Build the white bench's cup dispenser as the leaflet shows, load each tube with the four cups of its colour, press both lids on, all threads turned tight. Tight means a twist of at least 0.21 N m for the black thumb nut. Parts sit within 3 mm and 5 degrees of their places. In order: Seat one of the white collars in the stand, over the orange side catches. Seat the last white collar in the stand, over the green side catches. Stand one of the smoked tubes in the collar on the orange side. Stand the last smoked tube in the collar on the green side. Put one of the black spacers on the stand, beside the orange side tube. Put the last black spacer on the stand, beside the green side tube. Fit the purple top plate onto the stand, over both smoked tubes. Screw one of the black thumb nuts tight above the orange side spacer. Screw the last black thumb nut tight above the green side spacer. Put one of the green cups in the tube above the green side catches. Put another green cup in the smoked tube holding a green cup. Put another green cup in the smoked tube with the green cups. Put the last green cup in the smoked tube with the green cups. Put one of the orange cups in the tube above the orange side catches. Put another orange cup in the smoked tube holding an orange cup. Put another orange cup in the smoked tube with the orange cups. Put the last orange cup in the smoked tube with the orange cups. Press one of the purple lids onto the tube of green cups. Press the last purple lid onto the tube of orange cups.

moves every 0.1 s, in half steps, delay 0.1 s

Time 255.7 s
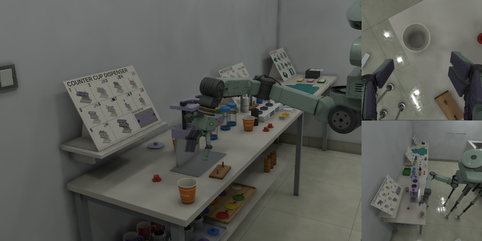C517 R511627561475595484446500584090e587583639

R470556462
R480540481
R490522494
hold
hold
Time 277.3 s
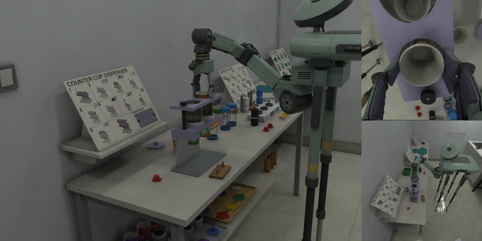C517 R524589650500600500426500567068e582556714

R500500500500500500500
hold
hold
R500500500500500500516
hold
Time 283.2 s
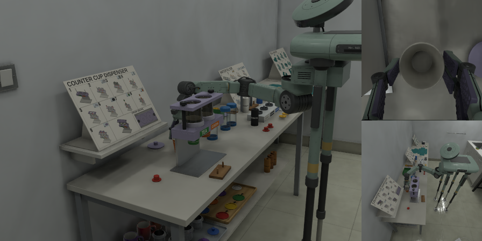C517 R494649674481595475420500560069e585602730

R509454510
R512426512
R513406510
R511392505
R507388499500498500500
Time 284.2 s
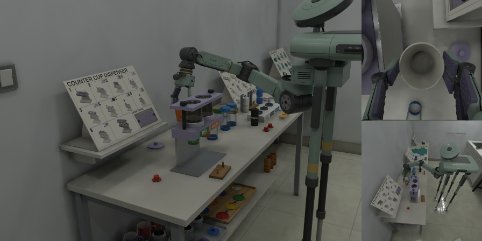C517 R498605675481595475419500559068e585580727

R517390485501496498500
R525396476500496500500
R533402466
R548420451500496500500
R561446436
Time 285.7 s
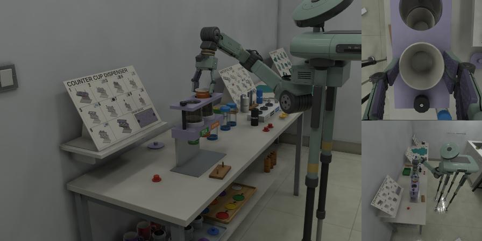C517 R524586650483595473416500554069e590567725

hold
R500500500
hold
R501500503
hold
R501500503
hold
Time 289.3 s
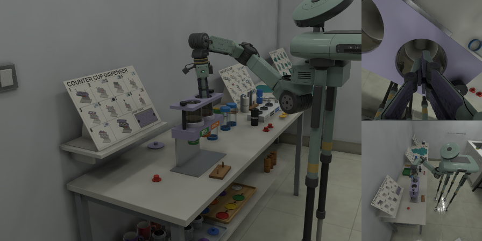C517 R525594650509600502496499600000e581556712

R509558499506500481500
R507544499503498486500
R504532500501498492500
R502522501
R502518501
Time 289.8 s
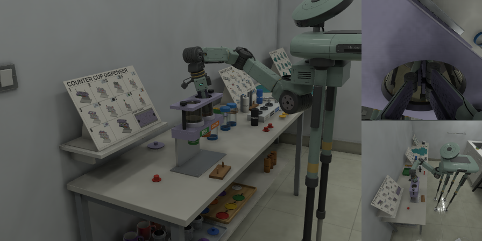C517 R527606650522598505494496600000e575561712

hold
hold
R498486499
R496470500500500504500
R494450500497502512500
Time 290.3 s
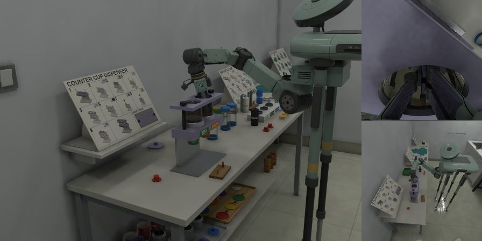C517 R527606650521598505494496600000e575561712

R491436501496502520500
R490430502495500522500
R490434502495500522500
R493450501495500517500
R496466500497500512540
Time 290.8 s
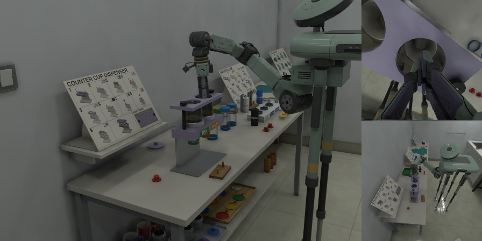C517 R524590650504600501496499600000e581555712

R498482499498500510540e506504507
R498492499499500513540e500516511
R499496502499500517540e501526518
R500494500500500522540
R500492500498500525540
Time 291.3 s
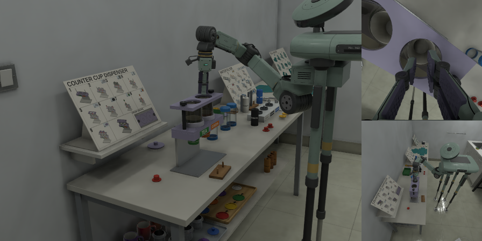C517 R524586650493600500496500600019e583557715

R500490500499500528540
R500492500499500528540
R500494500499500523539
R500496500498500514500
R500498500499500508500
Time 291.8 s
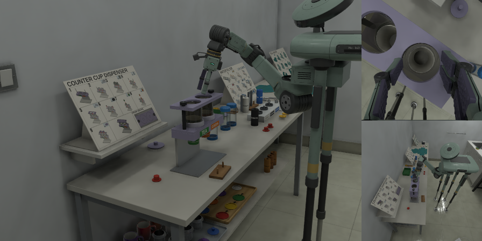C517 R524584650468595499496500600068e591558720

hold
hold
R500500500500500500500
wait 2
R493490506500500500462
R484482517501500498500
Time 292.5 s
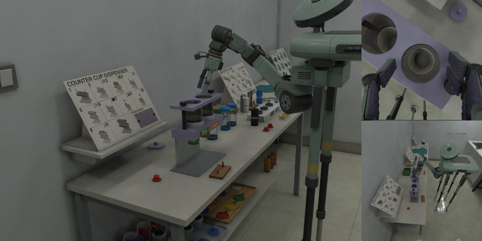C517 R524584651466594499496500600084e592559721

R467490543500502496500
R448506567501504492500e488520508
R436518582500506489500
R433526583500506489500
R433540578501506492500
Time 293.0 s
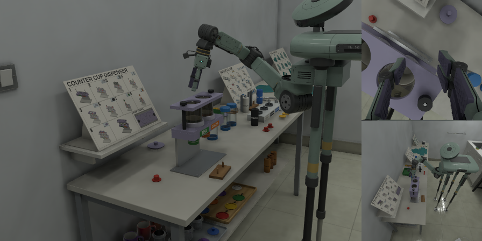C517 R512584665472596499499500600050e590562722

R432554569502504490500
R433568557500504489500
R432576550499506491500
R435582542501506492500
R437584537501506492500
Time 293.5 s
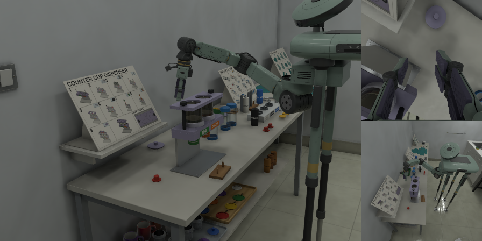C517 R494600682482598500503501600046e582569721

R439588531501506492500
R438594529499506491500
R440594525499504491500
R440594525501504492500
R441594523501504492500
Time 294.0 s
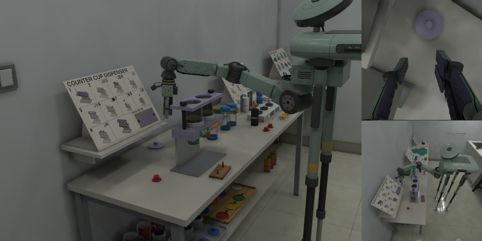C517 R478624690492600500508501600046e569580716

R441594523501506492500
R443590522499506493500
R449582520500504494500
R466566514502502496500
R482546506
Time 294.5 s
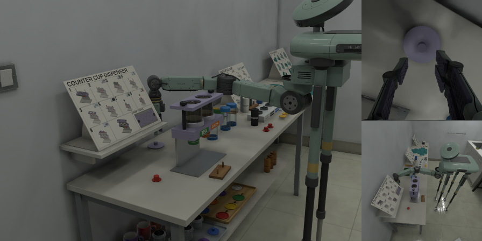C517 R464647696500600500512500599046e555592704

R492524503
hold
hold
hold
R499510497
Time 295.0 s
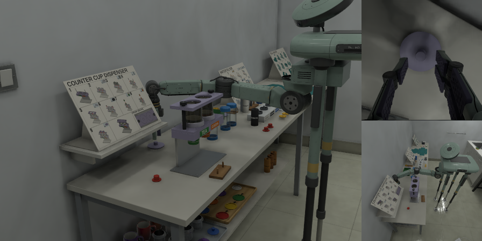C517 R463652696500600500512500599046e553595702

R499524497
R499534497498500499500
R499538497
R499534497
R500524500
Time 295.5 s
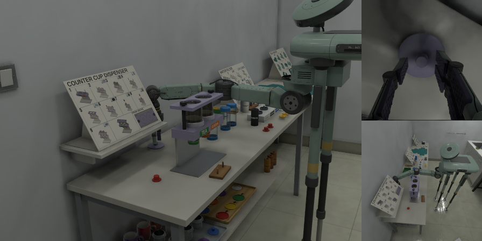C517 R463659696500600500512500599046e553598702

R500512500
hold
hold
R500500500500500500463
hold
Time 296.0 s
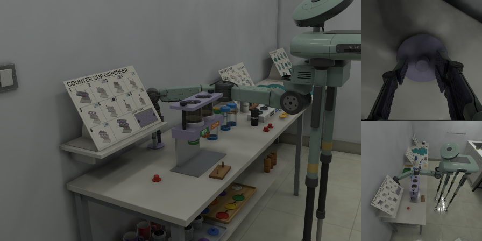C517 R463661695500600500512500599046e553600702

hold
hold
hold
hold
hold
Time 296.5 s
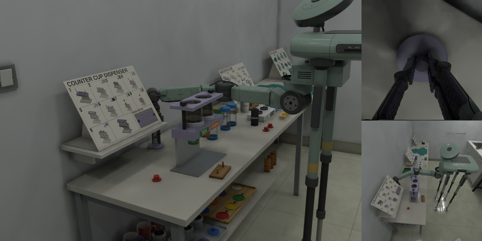C517 R463661695500600500512500599021e553600702

hold
hold
hold
R504478502
R511454500500496500500
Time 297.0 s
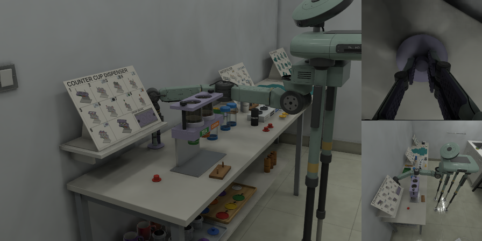C517 R463661695500600500512500599020e553600702

R527426498500488500500
R541410491500482500500e530464536
R547402480500482500500e533460535
R548398472499484497500e529450523
R546400467499486497500
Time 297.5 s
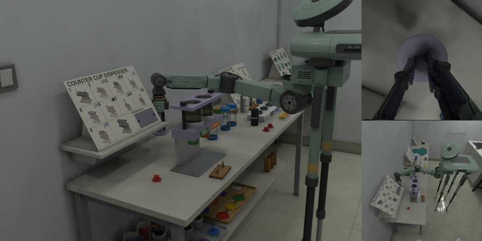C517 R471640693499600500500500600020e559591709

R545398464499488497500
R545400464499488497500
R543400464499488497500
R544398462498488499500
R544400457498488499500
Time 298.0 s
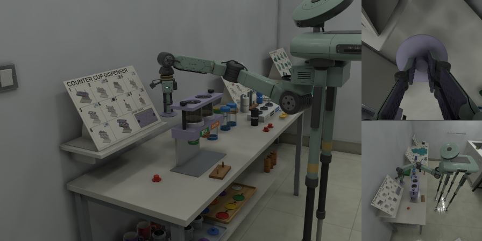C517 R483613684500600500489500599020e566577712

R545404454501488498500
R546406446501486498500
R548412437498484499500
R547422428498484499500
R544438419499484497500
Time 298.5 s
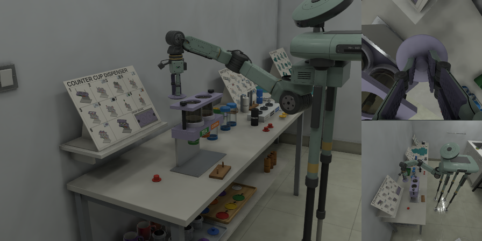C517 R495589670499600500476500597020e569565709

R543452407501482498500
R538474397500482500500
R535492393498482499500
R534504391498482499500e471500466
R529508397498484499500
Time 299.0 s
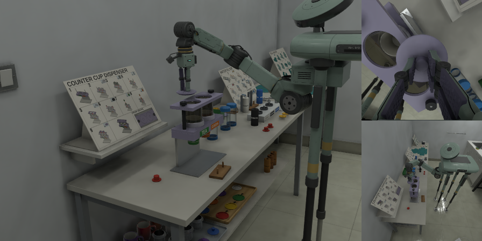C517 R506581645500600500461500592020e567558701

R524510415498486499500
R516510440498490499500
R509506469
hold
R500500500
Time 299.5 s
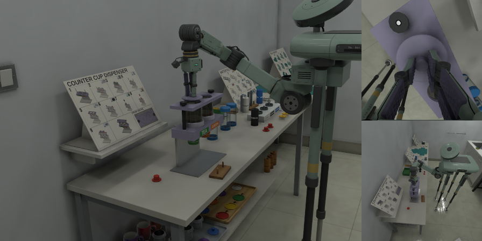C517 R511583628500600500453500588020e562558694

hold
R500502500
R500510500
R499516502
R499518502
R500516500
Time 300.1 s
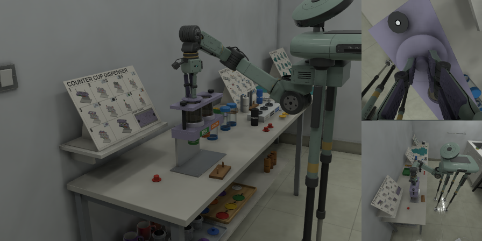C517 R511584628500600499453501588020e562559695

R500514500
R500514500
R500516500
R500520500
R500520500501498498500
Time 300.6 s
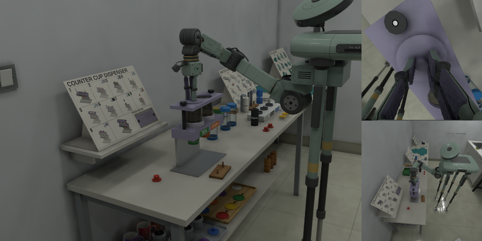C517 R511587628499600499453500588020e561560696

hold
hold
R500508500
R500498500
R502496501
hold
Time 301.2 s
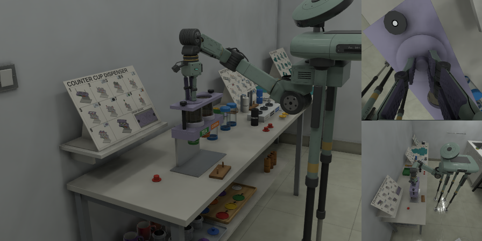C517 R511587628500600500453500588020e561560695

hold
R500500500500500500500
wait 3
R500500500500500500516
hold
hold
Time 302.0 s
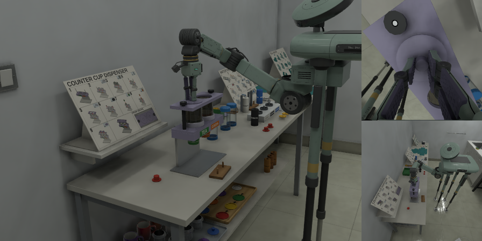C517 R511587628500600500453500588023e561560695

hold
hold
hold
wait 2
R502476501
R501454509500498500500
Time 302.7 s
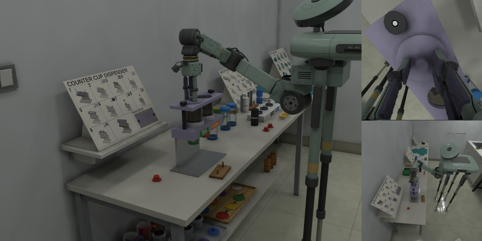C517 R511587628500600500453500588036e561560695

R498450540500490500500
R497468575500486500510
R497492601500488500500
R501508608
R502518609500496500500
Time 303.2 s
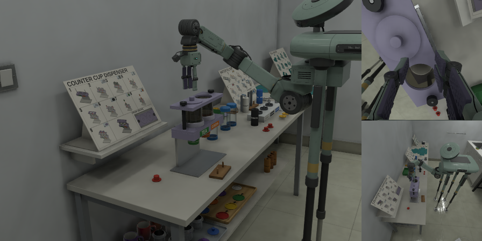C517 R510579645500600499446500584046e566558700

R504522610
R504526612
R503530607e552508547
R501534607503498499500e559498542
R502536605e551508538
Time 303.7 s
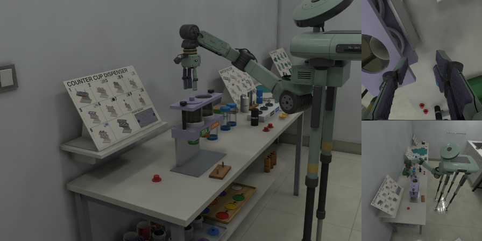C517 R511586674500600499445501583046e578564716

R500540604e541522536
R498546603e547512532
R498548603500498500500e545510527
R499548601
R499554601
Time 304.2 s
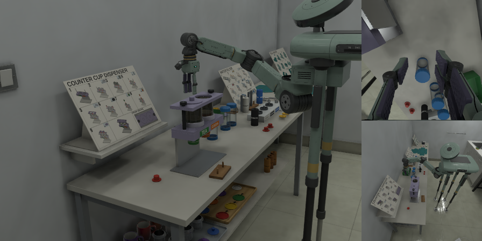C517 R511597702500600499443501582046e591567725

R499554597502498501500
R498556599
R497554596502498501500e518518514
R496558598e518510509
R499558597502498501500e513516510
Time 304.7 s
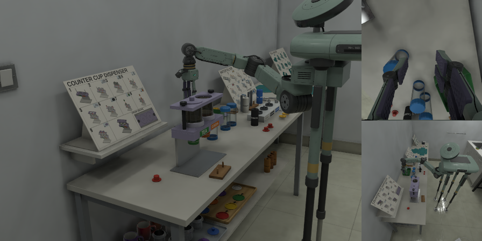C517 R510612728501600500442501581046e596575731

R497560596
R495562595502498501500
R496560594502496501500
R497560592
R497558592
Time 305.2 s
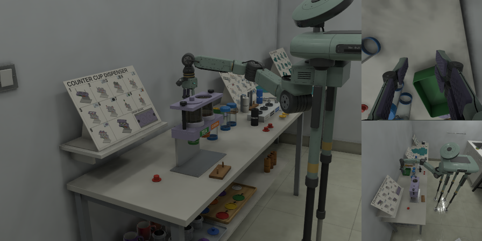C517 R510628753501600500440501580046e596582733

R495556585502498501500
R495542565
R496528542
R496512520
hold
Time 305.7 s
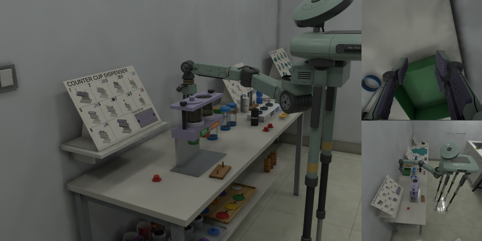C517 R509639770501600500439501579046e590589732

hold
hold
hold
R500500500
B500498496
B502492483
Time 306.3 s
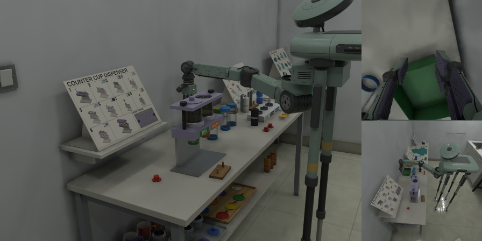C517 R509639771500600501439500579046e590589732

B503483464
B504476449
R503502503497500501500 B505472441
B505472439
R500500500 B504475446
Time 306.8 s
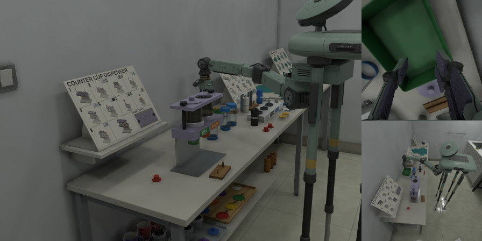C517 R539639805500600500452500588046e609589751

B503480458
B502489477
hold
hold
hold
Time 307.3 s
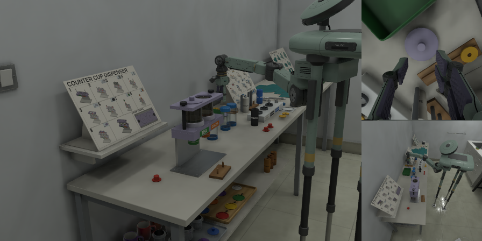C517 R562639825500600499462500592046e630589766

hold
hold
hold
hold
R500524500
R500550500
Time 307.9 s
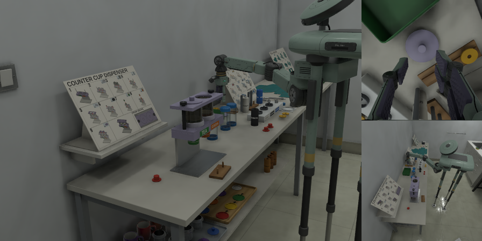C517 R561639824500600500462500592046e629589766

R502562501
R499554502
R499532502
R500514500
hold
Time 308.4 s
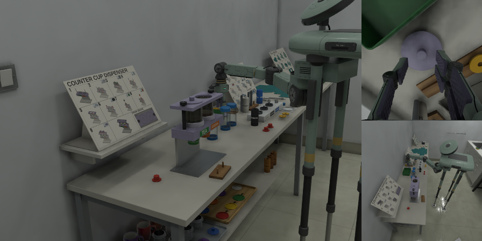C517 R561651825500600500462500592046e630595767

hold
R498510499
R498522499
R498534499
R500538500
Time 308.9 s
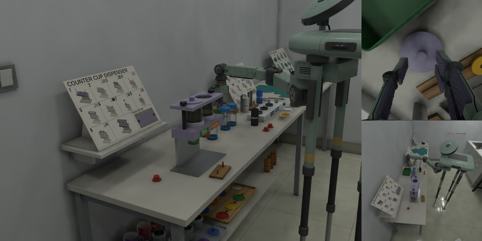C517 R561653825500600500462500592046e631596767

R501532498
R500522500
R500512500
hold
hold
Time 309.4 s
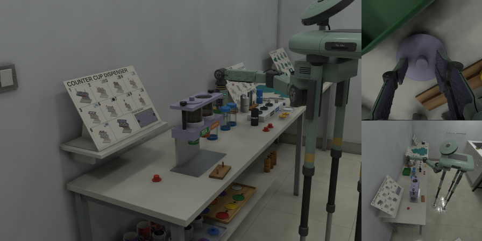C517 R561661824500600500462500592046e631600767

R500500500502500501463
hold
hold
hold
hold
